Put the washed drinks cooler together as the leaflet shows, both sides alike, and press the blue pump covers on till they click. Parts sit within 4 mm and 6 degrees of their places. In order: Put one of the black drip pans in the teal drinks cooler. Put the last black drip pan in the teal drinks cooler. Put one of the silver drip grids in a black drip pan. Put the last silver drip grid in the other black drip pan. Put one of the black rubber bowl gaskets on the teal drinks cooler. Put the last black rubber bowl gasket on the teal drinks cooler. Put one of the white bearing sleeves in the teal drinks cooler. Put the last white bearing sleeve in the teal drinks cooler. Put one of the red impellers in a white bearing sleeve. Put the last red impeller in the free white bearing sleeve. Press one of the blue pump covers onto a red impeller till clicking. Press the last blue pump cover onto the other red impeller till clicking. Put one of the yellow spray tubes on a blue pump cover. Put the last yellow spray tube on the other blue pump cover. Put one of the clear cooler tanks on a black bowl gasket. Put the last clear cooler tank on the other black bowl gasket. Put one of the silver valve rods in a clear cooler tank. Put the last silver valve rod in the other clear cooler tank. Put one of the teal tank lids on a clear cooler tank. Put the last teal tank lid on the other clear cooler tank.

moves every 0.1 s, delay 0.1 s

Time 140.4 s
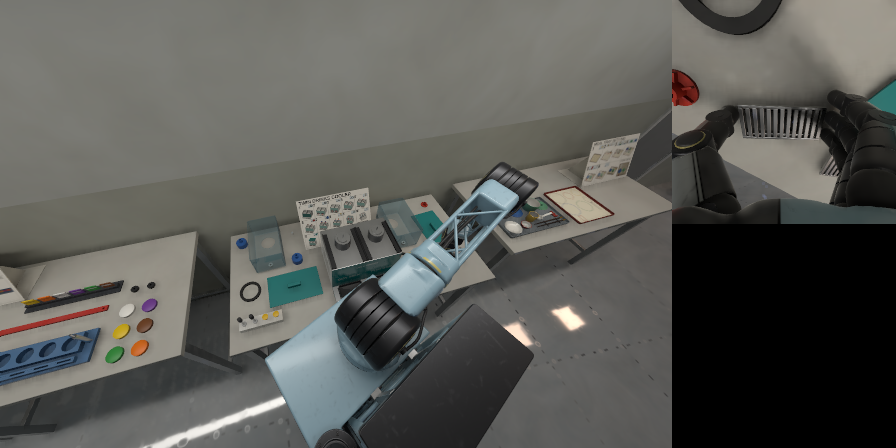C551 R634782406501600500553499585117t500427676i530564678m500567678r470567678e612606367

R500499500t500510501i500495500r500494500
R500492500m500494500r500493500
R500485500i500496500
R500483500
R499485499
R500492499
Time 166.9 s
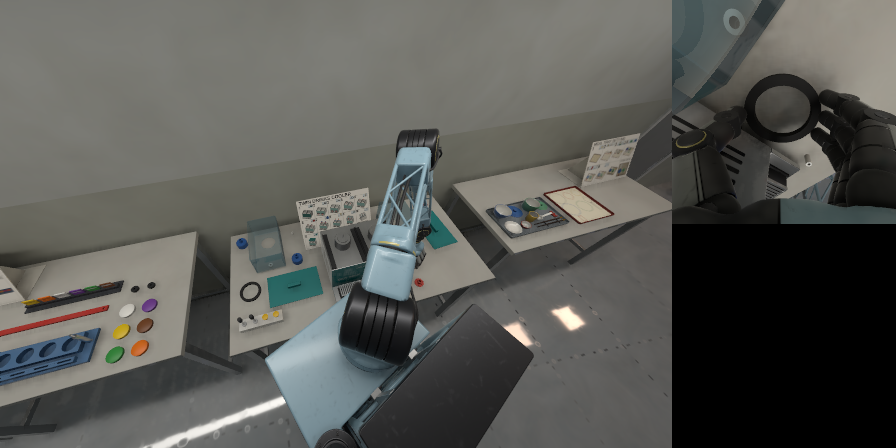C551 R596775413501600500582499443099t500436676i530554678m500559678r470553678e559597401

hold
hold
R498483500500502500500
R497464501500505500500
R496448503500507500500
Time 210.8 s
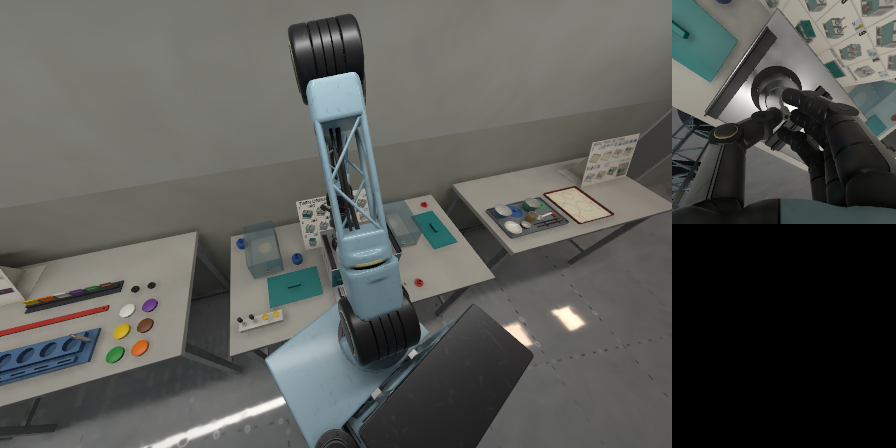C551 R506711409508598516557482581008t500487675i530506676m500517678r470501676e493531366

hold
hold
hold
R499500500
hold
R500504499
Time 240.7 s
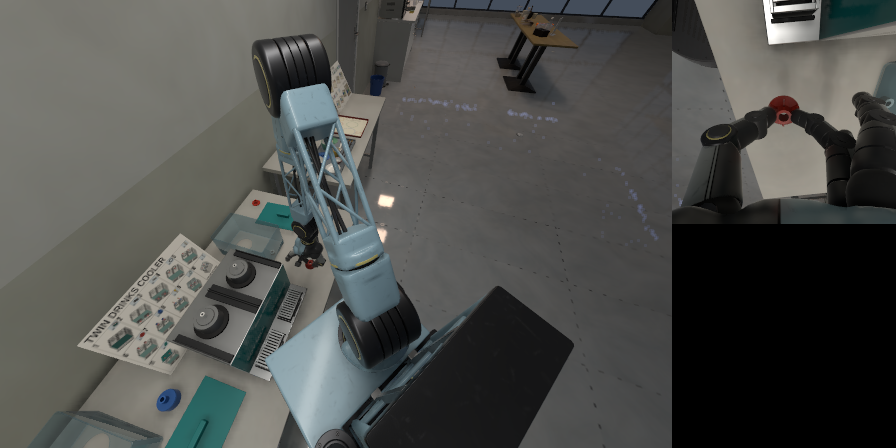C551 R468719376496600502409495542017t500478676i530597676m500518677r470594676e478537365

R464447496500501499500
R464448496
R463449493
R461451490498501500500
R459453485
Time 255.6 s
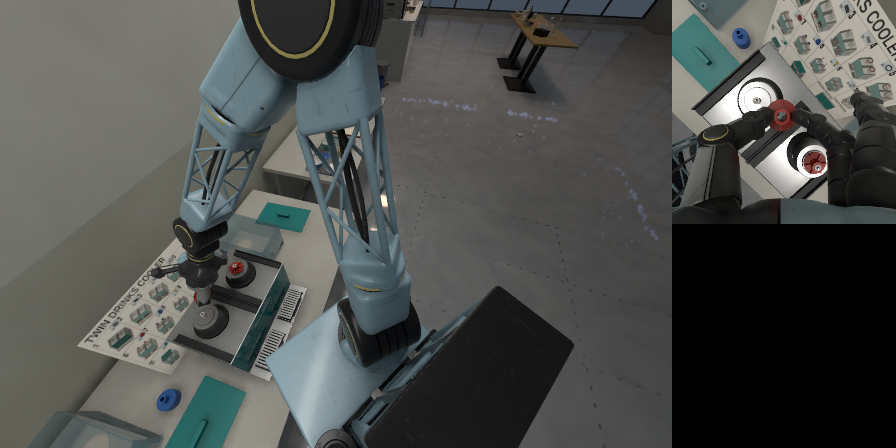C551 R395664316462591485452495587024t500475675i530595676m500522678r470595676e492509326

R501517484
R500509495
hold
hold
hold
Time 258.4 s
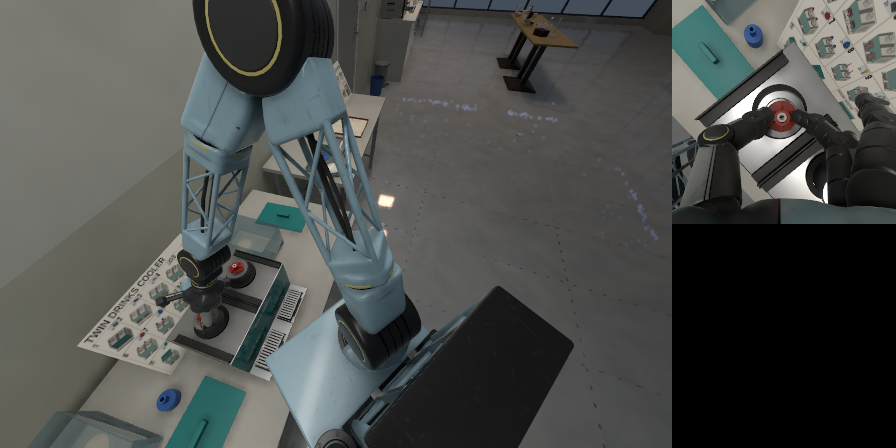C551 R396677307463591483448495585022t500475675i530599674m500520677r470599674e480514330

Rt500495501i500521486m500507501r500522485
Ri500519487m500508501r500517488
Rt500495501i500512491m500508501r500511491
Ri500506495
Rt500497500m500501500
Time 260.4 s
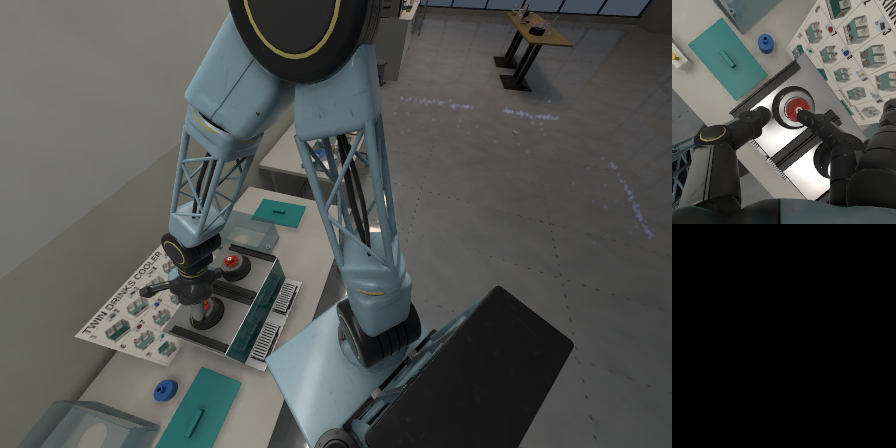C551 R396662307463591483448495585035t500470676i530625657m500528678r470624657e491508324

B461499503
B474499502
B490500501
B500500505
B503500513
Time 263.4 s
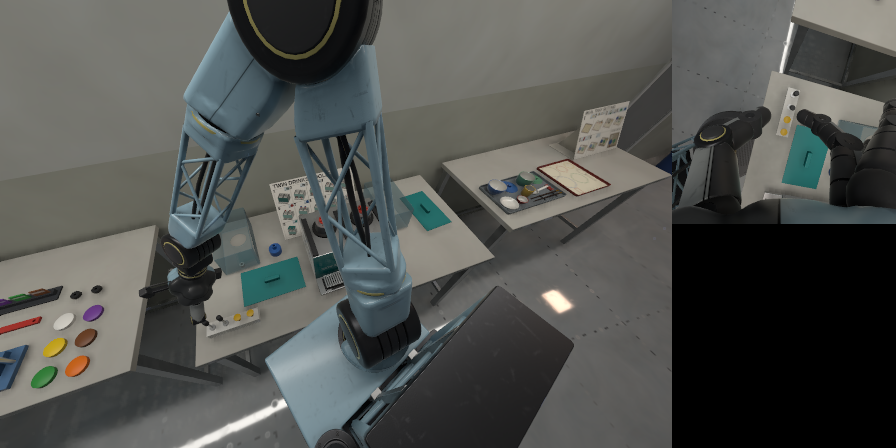C551 R396662307463591483448495585035t500470676i530625657m500528678r470624657e493507321

hold
hold
Rt500498501i500499501m500502501r500499501
Rt500484505i500491507m500516504r500492507
Rt500461506i500480515m500532505r500480515
Rt500447501i500472518m500551501r500471518
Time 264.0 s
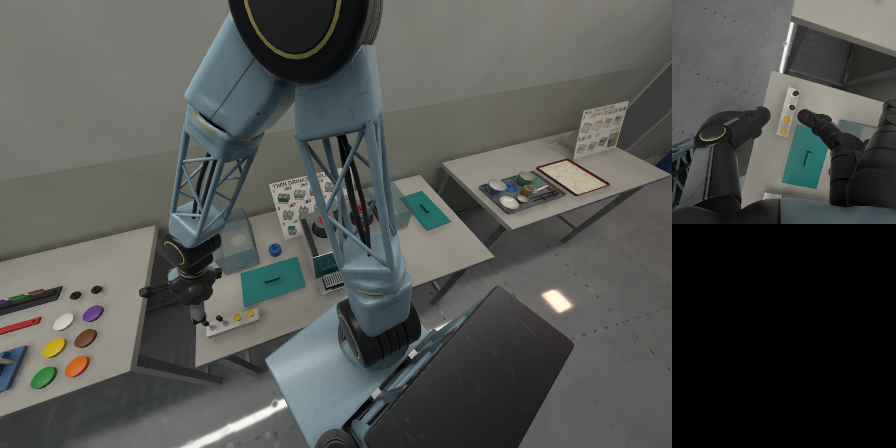C551 R396662307463591483448495585042t500467677i530623658m500532680r470623658e493507321

Rt500451496i500474515m500547496r500474515
Rt500471494
Rt500483494m500514496
Rt500493497r500497501
Rt500496498
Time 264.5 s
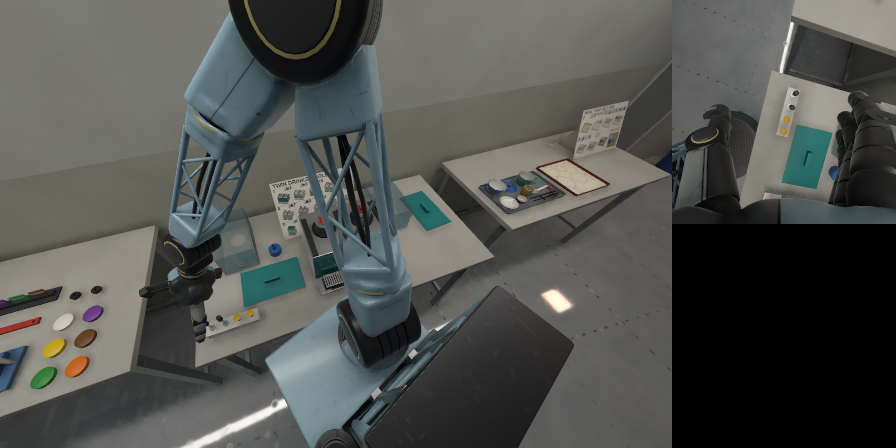C551 R396662307463591483448495585152t500411678i530592678m500588679r470592678e493507321

R497502505t500502499i500496500m500497500r500496500
R490507517501499498500t500506500i500493500m500493500r500493500
R483512532503499497500t500509500i500491500m500491500r500491500
R476516543504499496500t500510500i500490500m500490500r500490500
R474517548504499496500t500510499i500490499m500490499r500490499
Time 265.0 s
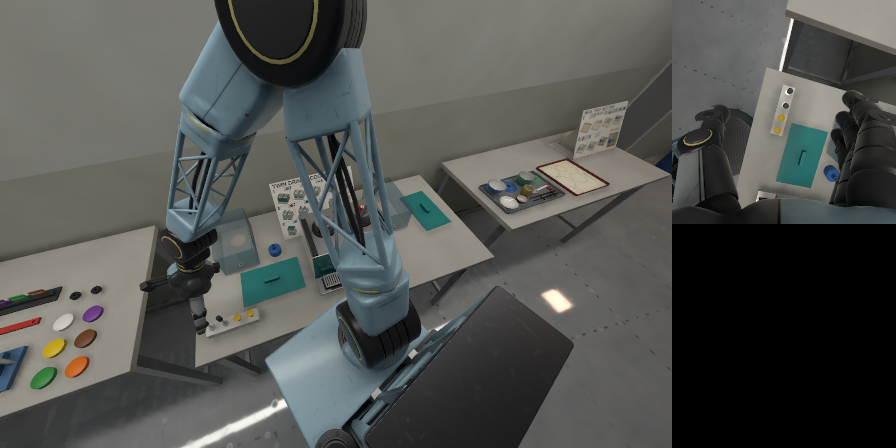C551 R392665314465592484447494584146t500414676i530584679m500583679r470583678e488510325

R472519551504499495500t500508499i500489499m500490499r500490499
R472519552505499495500t500507500i500490500m500490500r500490500
R472519551505499496500t500506500i500490500m500490500r500490500
R473518551505499496500t500507500i500489500m500489500r500489500
R473519552506499496500t500508500i500488500m500488500r500488500
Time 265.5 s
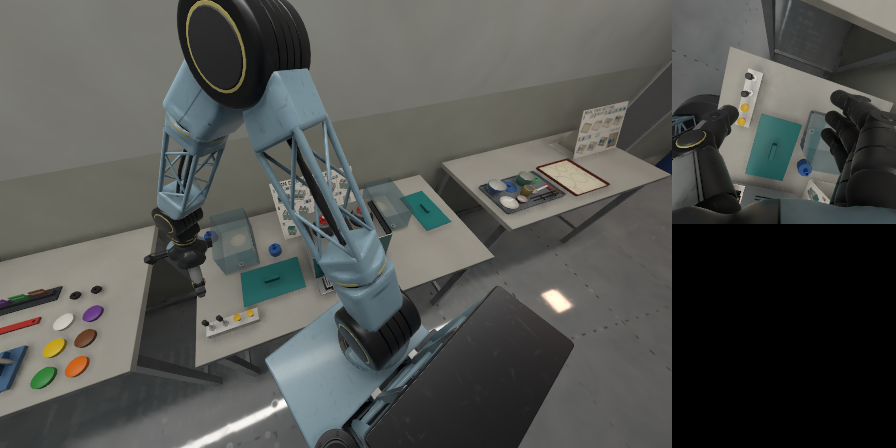C551 R378676341474596489444494582118t500426676i530568678m500567678r470568678e470521336

R472519551506499496500t500508499i500488500m500488500r500488500
R472519550506499496500t500509499i500489500m500488500r500488500e471529517
R472519551505499496500t500509500i500489500m500489500r500489500e472531517
R473519552505499496500t500510500i500489500m500489500r500489500e471532515
R472519550506499497500t500510500i500488500m500489500r500489500e471533514
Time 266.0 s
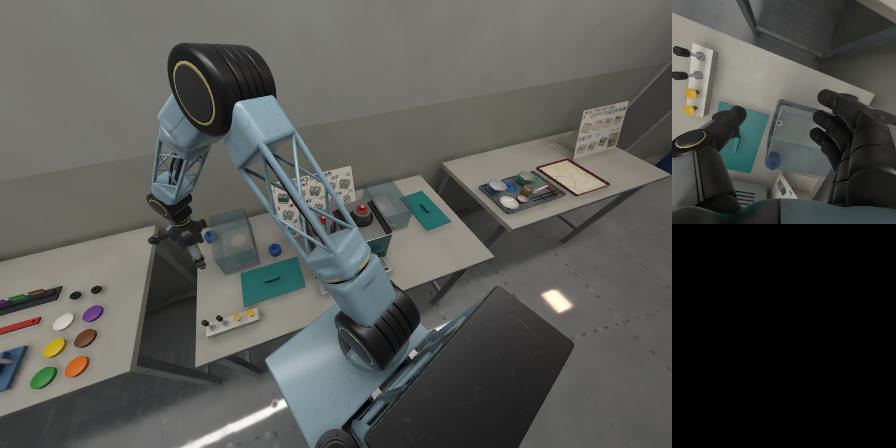C551 R363686369483598497441492580089t500437676i530550678m500549678r470550678e454537346

R472520550506499497500t500511500i500488500m500488500r500488500
R473520551506499496500t500510500i500488500m500488500r500488500
R472520551505499496500t500511500i500489500m500489500r500489500
R472521550505499497500t500511500i500495500m500495500r500495500
R473522551506499497500t500512500i500496500m500496500r500496500
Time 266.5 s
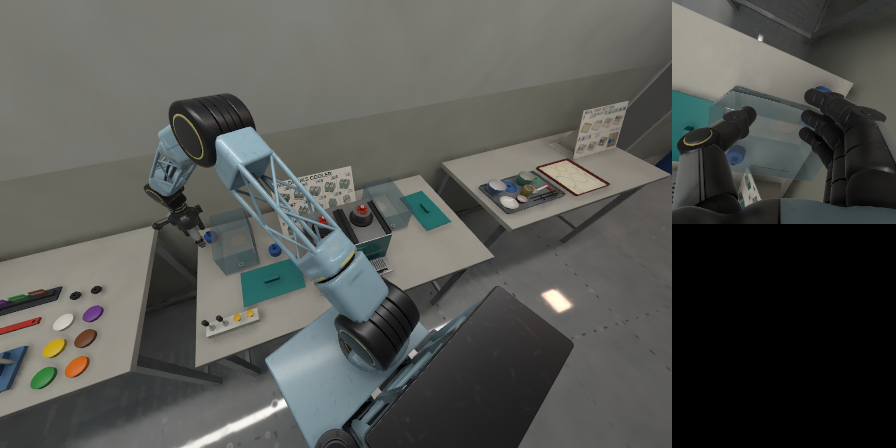C551 R349697397491600504438491578058t500451676i530533678m500533678r470533678e438558355

R474524548506499497500t500512500
R476529542505499498500t500504500i500499500m500499500r500499500
R481532535504499498500t500507498i500495499m500495499r500495499e477554501
R488531522t500502500i500499500m500499500r500499500
R493524509503500500500t500505500m500501500
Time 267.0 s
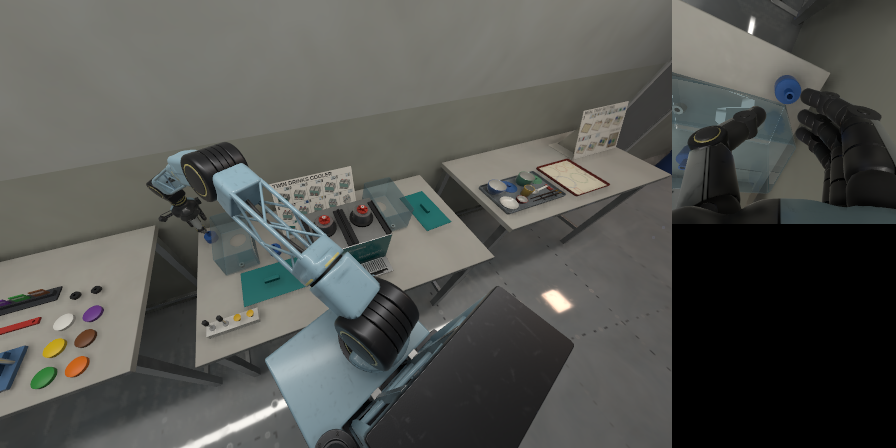C551 R336712421498599511436490576042t500464676i530529678m500529678r470529678e425588360

R498512504t500500501m500501500
Rt500508498i500496499m500496499r500496499
Rt500502500i500501500m500501500r500501500
hold
hold
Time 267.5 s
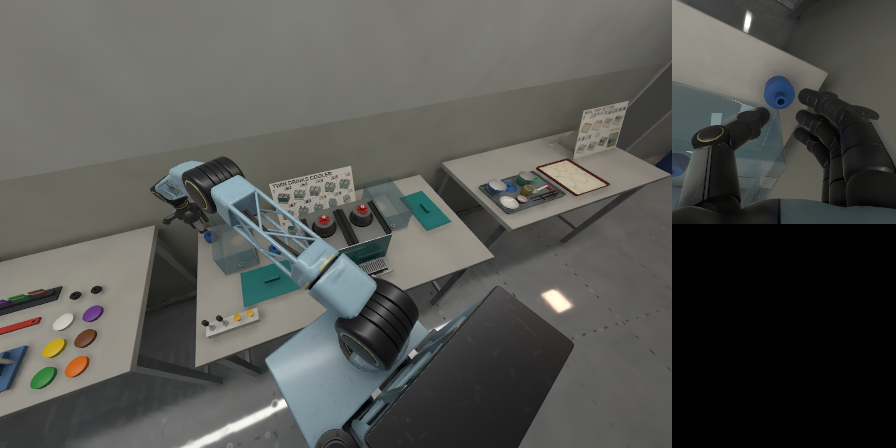C551 R334718424498599514436488576034t500470675i530526677m500526677r470526677e422595360

hold
hold
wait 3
R501509501
R502519502
R502525502
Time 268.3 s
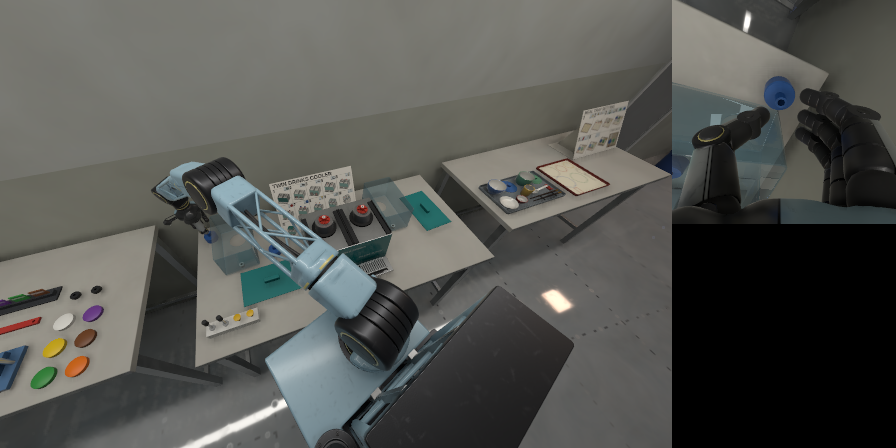C551 R335721424498599514436488576037t500469676i530529678m500529678r470529678e422596360

R501524502500499501500
R501521501
R500516501
R500508500
hold
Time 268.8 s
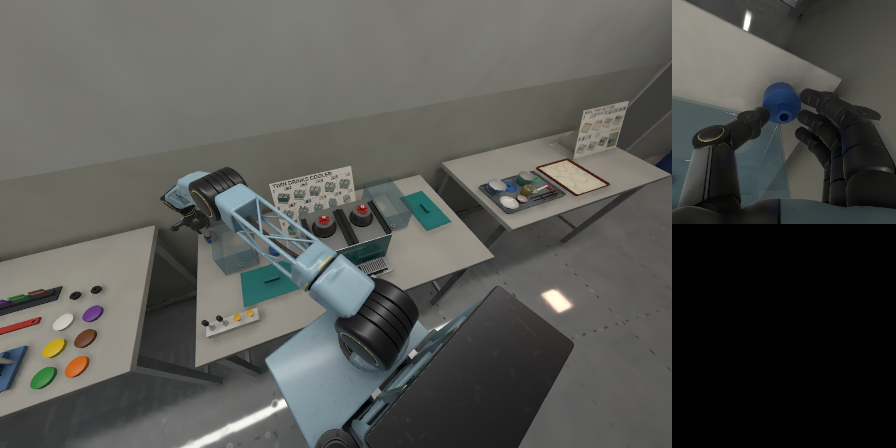C551 R335732425497599514435488575037t500469676i530529678m500529678r470529678e421604361

hold
R500500500
Rt500501500i500499500m500499500r500499500
Rt500505500i500495500m500495500r500496500
Rt500508500i500492500m500492500r500492500
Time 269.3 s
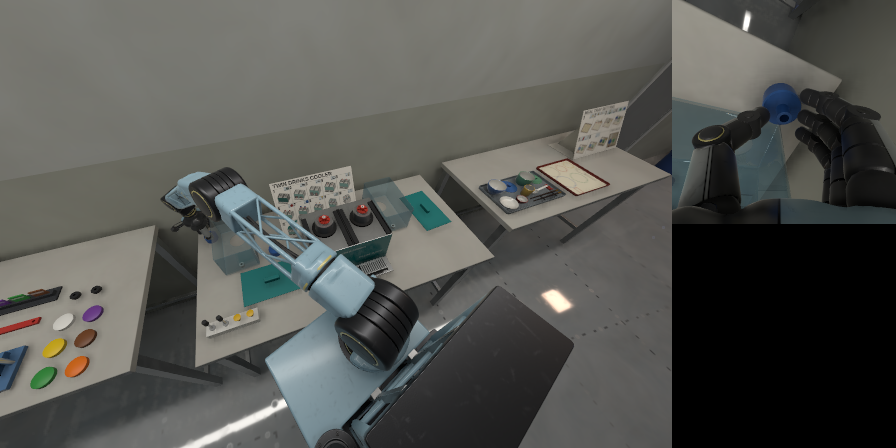C551 R335732425497599514435488575037t500469676i530528678m500529678r470528678e421605361

Rt500511500i500490500m500490500r500490500
Rt500511500i500489500m500489500r500489500
Rt500501500i500499500m500499500r500501500
Rt500506498i500498499m500496499r500498499
Rt500505498i500499499m500497499r500499499
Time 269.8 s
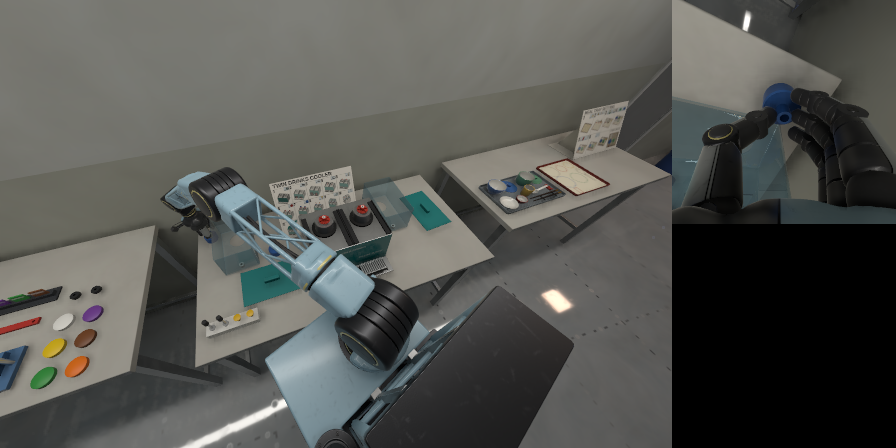C551 R335732425497599514435488575018t500479676i530518678m500520678r470519678e421605361

Rt500507498i500496499m500495499r500496499
R500499500t500507498m500494498r500496499
R500496500i500497500
R500489500t500507498i500498500m500493498
R501482500m500492498r500498500
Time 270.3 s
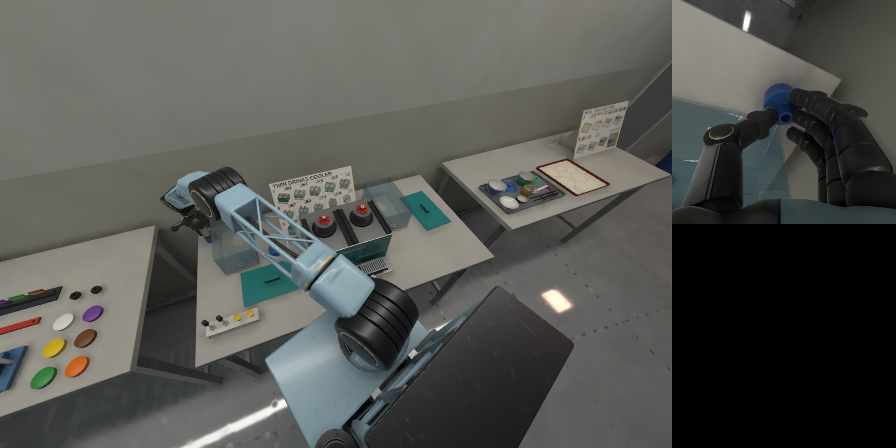C551 R335731425497599514435488575015t500481675i530514677m500520678r470515676e421604361

R501480500t500508497i500498499m500491497r500498500
R501484500t500508497i500498499m500490497r500498500
R500490500t500508497i500498499m500489497r500498500
R500496500
R500500500t500508497
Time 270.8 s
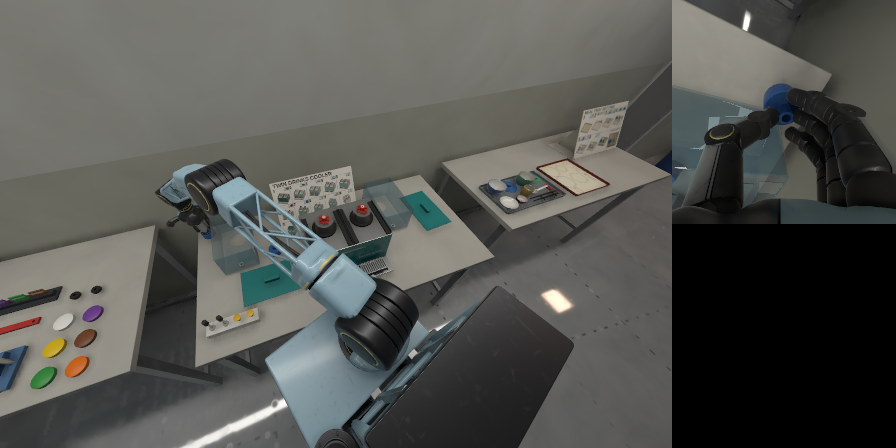C551 R335723425497599514435487575015t500482675i530512676m500520679r470512676e422598361

Ri500499500
hold
hold
R500486493
R500470485i500499500m500488496r500499500
R502454478
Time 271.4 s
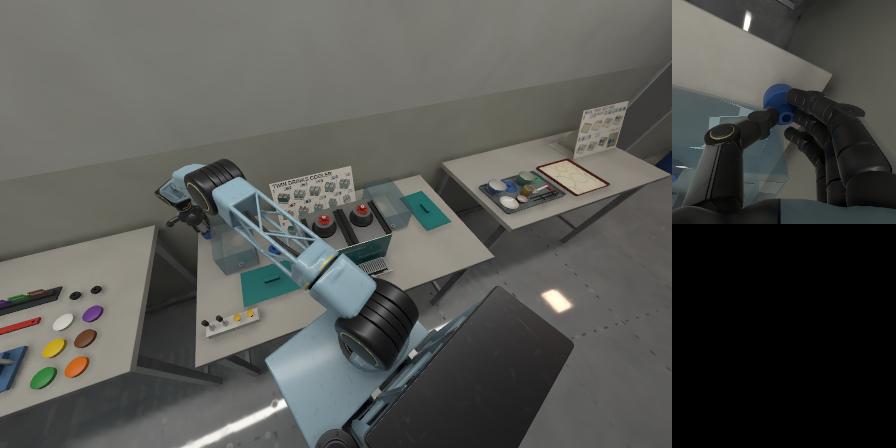C551 R335722423497599514435488575015t500483675i530511676m500520679r470512676e423596359

R506449475500500501500e512448488
R513448476e520444490
R523450478e524444490
R534457482e528445490
R544465488499501500500e533448491
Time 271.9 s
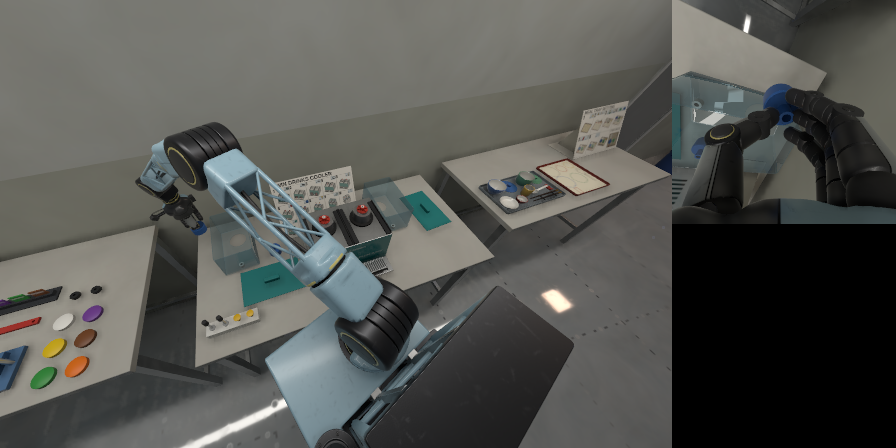C551 R340696412495599515436486575015t500483675i530510676m500520679r470511676e430567353

R553472493e536452493
R558477496e538457495
R560481498500500499500e539461495
R561484499e539464495
R561484499e539467494
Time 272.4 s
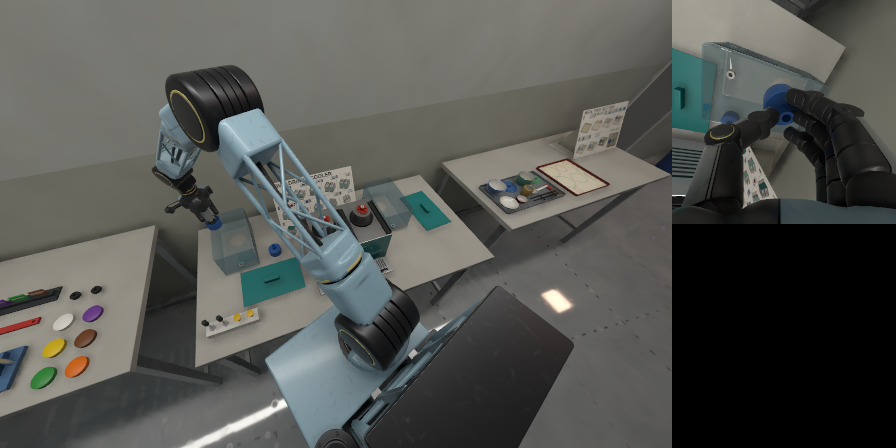C551 R368681408495599515436485576015t500483675i530510676m500520679r470511676e450541349

R561484498499500500500e539469492
R561484498m500487495e539471491
R561483498e539473490
R560483498
R560483498
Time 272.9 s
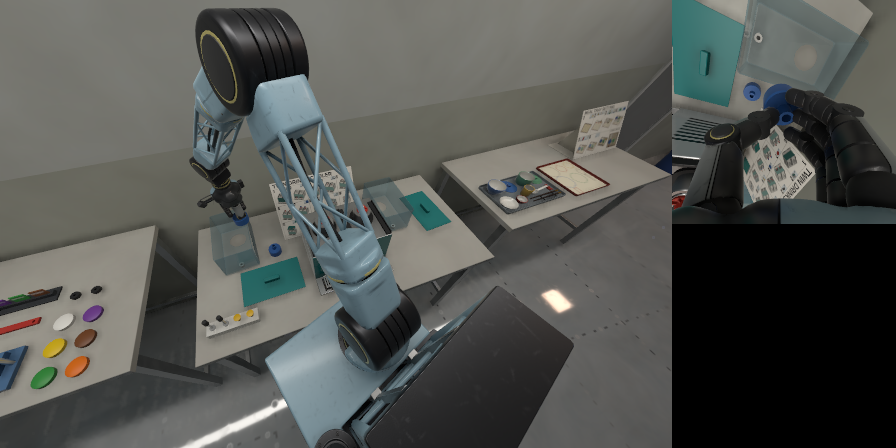C551 R401672406494599515436484575014t500483675i530510676m500520679r470511676e472524343

R560484499
R561485498
R560485498
R560484498500500500500
R561485499
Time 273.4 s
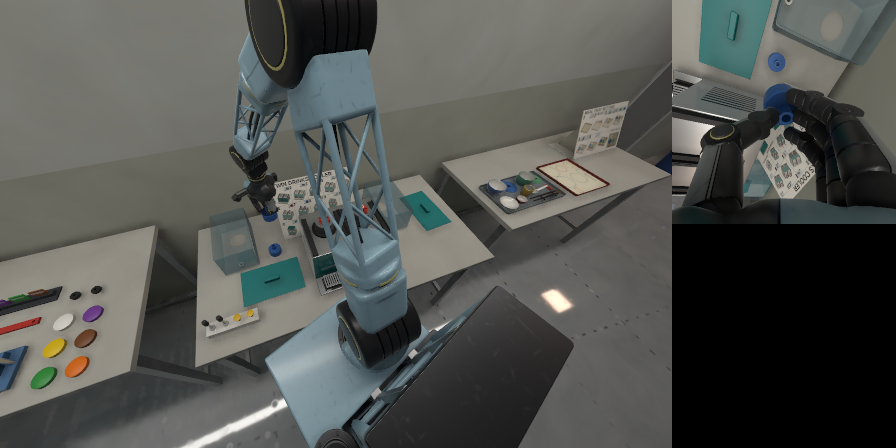C551 R434663405494599515436484575014t500483675i530510676m500520679r470511676e492512334

R561485499
R560485498
R560486498
R560493498
R557501499
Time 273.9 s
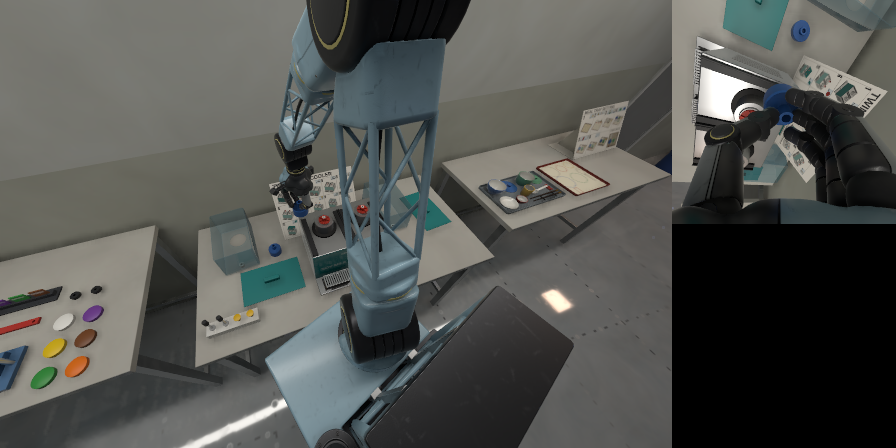C551 R466655404493599515436484575014t500483675i530510676m500520679r470511676e509505321

R542511499
R525518499
R511515500
R503506500
hold
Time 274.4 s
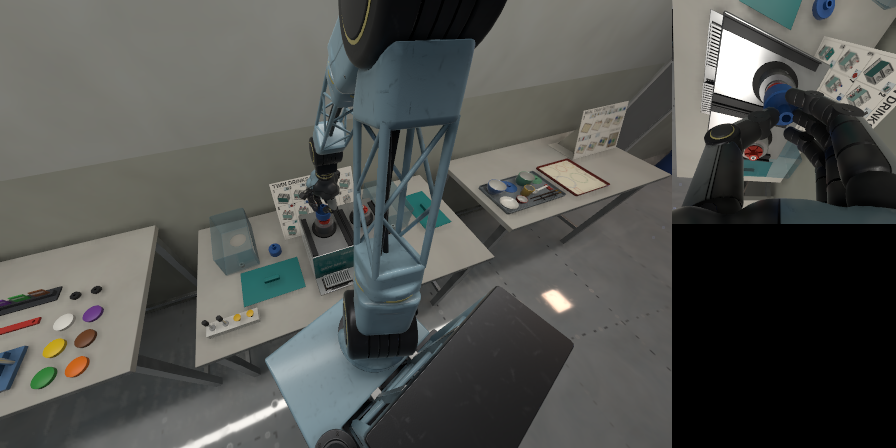C551 R486660403493599515436484575014t500483675i530510676m500520679r470511676e515504320

hold
hold
hold
R500504500
R499508499
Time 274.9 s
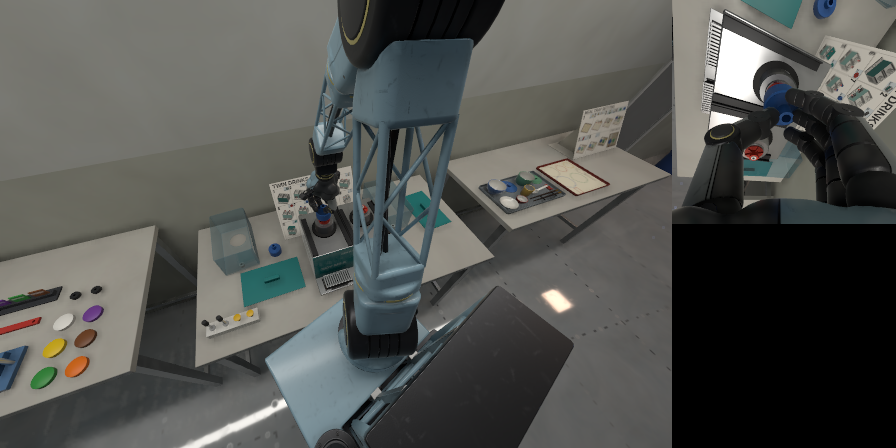C551 R486661403493599515436484575014t500483675i530510676m500520679r470511676e514504321

R499510499
R500509500t500507498m500486495
R500509500
R500509500
R500509500
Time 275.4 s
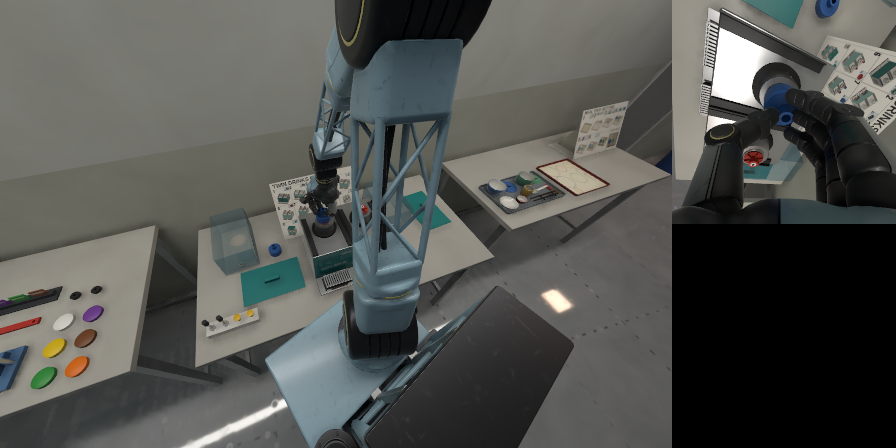C551 R486666403493599515436484575014t500482675i530510676m500520679r470511676e514506325

R500508500
R500508500
R500508500
Rt500511496m500490497
R499505500
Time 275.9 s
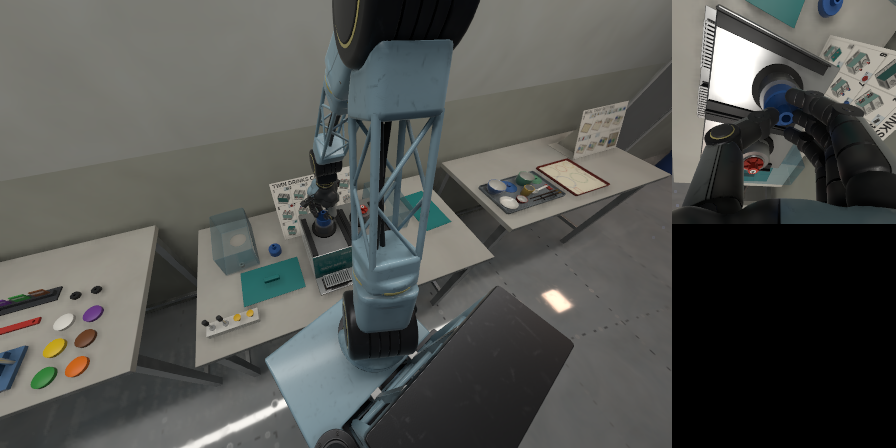C551 R486669403493599515436484575014t500483675i530510676m500520679r470511676e513507329

hold
hold
R499500501
R499497501
R499497500
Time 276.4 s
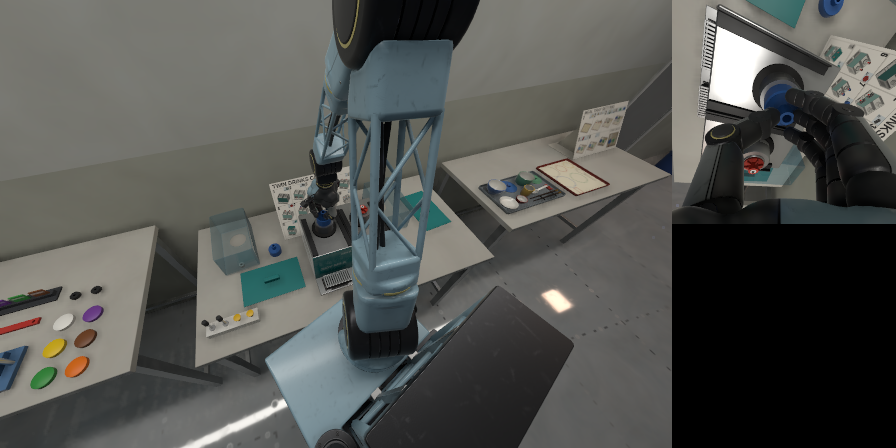C551 R486669403494599515436485575014t500483675i530510676m500521679r470511676e513507328

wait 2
Rt500505498m500494498
Rt500500499m500500501
Rt500499500i500501500m500501500r500501500
hold
Rt500499500i500502500m500501499r500502500
Ri500502500m500502500r500502500
